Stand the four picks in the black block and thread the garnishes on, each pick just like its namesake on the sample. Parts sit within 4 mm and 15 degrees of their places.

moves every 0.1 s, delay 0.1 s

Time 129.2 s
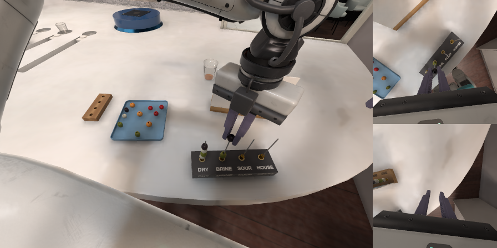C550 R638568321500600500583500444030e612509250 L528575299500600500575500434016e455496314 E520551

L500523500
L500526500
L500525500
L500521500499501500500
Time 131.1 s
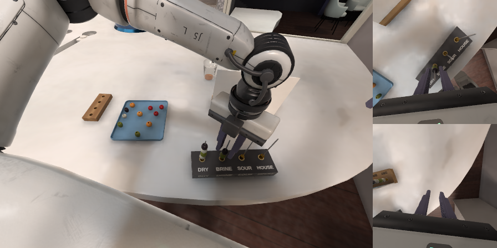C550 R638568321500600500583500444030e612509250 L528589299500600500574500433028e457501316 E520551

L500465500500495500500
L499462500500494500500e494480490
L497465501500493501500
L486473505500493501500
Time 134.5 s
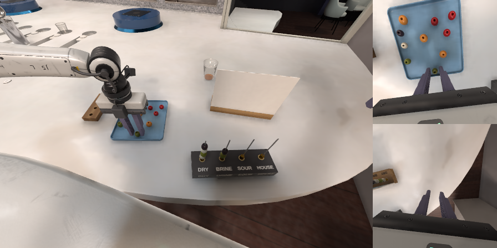C550 R638568321500600500583500444030e612509250 L453607327500600500600500497028e385523301 E520551

Le500500500
hold
L500500500
L500500500500500500485
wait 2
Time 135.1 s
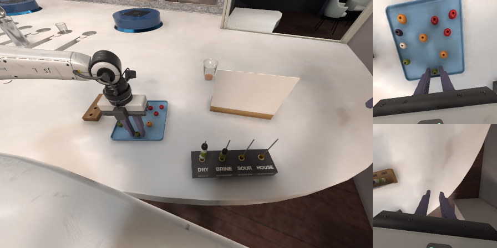C550 R638569321500600500583500444030e612509250 L453607327500600500600500497028e385523301 E520551

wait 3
L500500500500500500494
hold
hold
L500494500
L501485500
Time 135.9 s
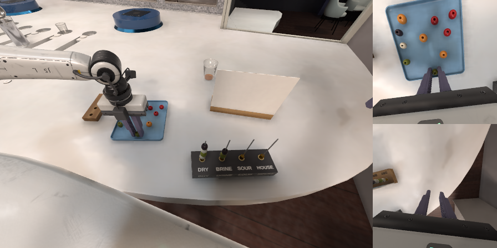C550 R638569321500600500583500444030e612509250 L453607327500600500600500497018e385523301 E520551

L504475498500502500500
L509467497500505500500
L523465492500509500500
L537467487500511500500e527474518
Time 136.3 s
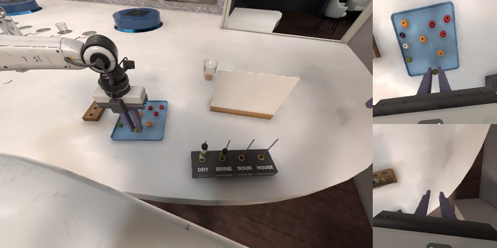C550 R638568321500600500583500444030e612509250 L457595326501600501600499492018e387519302 E520551

L544471484499512501500e534471521
L547474483499513500500e539473520
L547475483499513499500
L547475483500512499500
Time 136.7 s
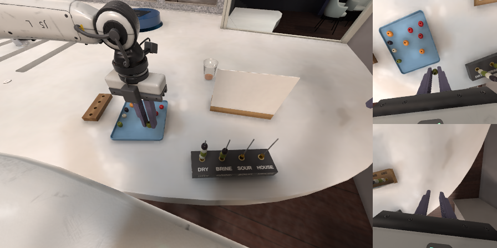C550 R638568321500600500583500444030e612509250 L476583319499600500596501473018e404506311 E520551

L548476482500512499500
L548476483500513499500
L549478483499513499500
L549482482499512500500e550484503
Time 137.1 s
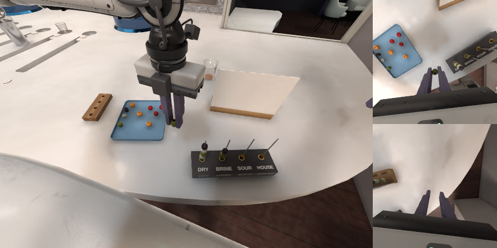C550 R638568321500600500583500444030e612509250 L496572311500600500589500455018e424498315 E520551

L550488481500512500500e551486500
L551492482501512499500
L545495484500511499500
L537496487500509499500
